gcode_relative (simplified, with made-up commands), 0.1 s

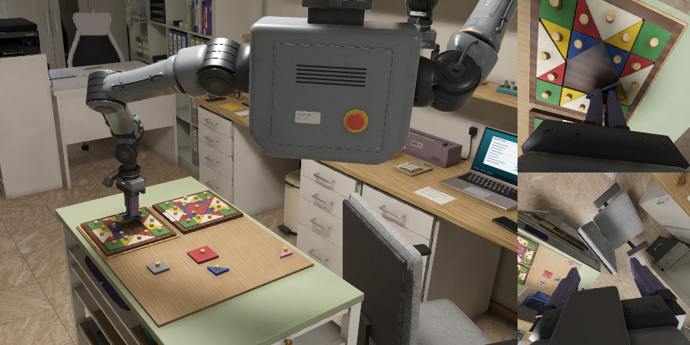R 496 -219 531, 0 0 -100, 0 -100 0, 94. L 344 617 61, -1 0 -100, 59 81 0, 11. Base. Camera -1138 -34 866, 91 15 -39, 17 -99 2

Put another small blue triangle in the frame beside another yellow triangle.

T2 G91 G1 X0.3 Y-0.6 Z-1.4 A0.0 B0.0 C0.0 S0.3
